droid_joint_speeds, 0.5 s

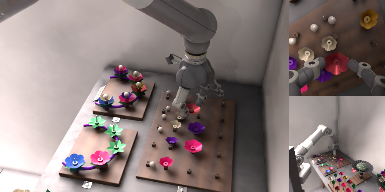R joints 31 55 20 75 -36 60 -35, 704 -215 872, 4 1 -100, 98 21 4, 43, tips 0 -35 176, 30 105 172, 0 32 178, -30 108 171. Torso joints 776. Base. Camera 125 -850 1565, 43 67 -61, 84 -54 0

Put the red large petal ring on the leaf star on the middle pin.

[0.20, -0.48, -0.04, 0.85, 0.20, -0.47, 0.48, 0.81, 0.000, 0.000, 0.000, 0.000, -0.006, 0.004, 0.000, 0.000, 0.000, 0.000, 0.000, 0.000, 0.000, 0.000, 0.000, 0.000]
